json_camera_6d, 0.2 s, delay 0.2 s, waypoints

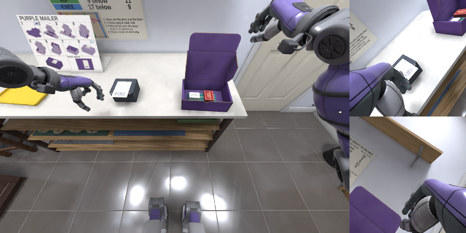R 248 -257 361, -9 -13 99, -10 -99 -14, 10, tips 15 34 125, 21 59 125, 4 59 125, -13 60 122. L -320 -56 459, -3 62 78, -34 73 -59, 49, tips 15 -15 124, 24 -79 126, 6 -79 125, -10 -40 66. Base. Head 0 56. Camera 491, 0 -56 -83
{"right": {"position": [0.248, -0.257, 0.361], "rotation": [-0.991, 0.113, -0.073, -0.102, -0.985, -0.139], "gripper": 0.010, "thumb": [0.015, 0.034, 0.125], "index": [0.021, 0.059, 0.125], "middle": [0.004, 0.059, 0.125], "ring": [-0.013, 0.060, 0.122]}, "left": {"position": [-0.320, -0.056, 0.459], "rotation": [0.941, 0.281, -0.190, -0.338, 0.731, -0.592], "gripper": 0.049, "thumb": [0.015, -0.015, 0.124], "index": [0.024, -0.079, 0.126], "middle": [0.006, -0.079, 0.125], "ring": [-0.010, -0.040, 0.066]}, "base": [0.000, 0.000, 0.000], "head": [0.001, 0.978]}

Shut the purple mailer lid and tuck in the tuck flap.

{"right": {"position": [0.207, -0.318, 0.392], "rotation": [-0.992, 0.104, -0.066, -0.083, -0.958, -0.274], "gripper": 0.009, "thumb": [0.015, 0.035, 0.125], "index": [0.021, 0.059, 0.126], "middle": [0.004, 0.059, 0.125], "ring": [-0.013, 0.060, 0.122]}, "left": {"position": [-0.235, -0.078, 0.482], "rotation": [0.769, 0.460, -0.444, -0.617, 0.718, -0.323], "gripper": 0.042, "thumb": [0.015, -0.020, 0.124], "index": [0.024, -0.074, 0.125], "middle": [0.006, -0.074, 0.125], "ring": [-0.010, -0.040, 0.066]}, "base": [0.000, 0.000, 0.001], "head": [0.001, 0.978]}
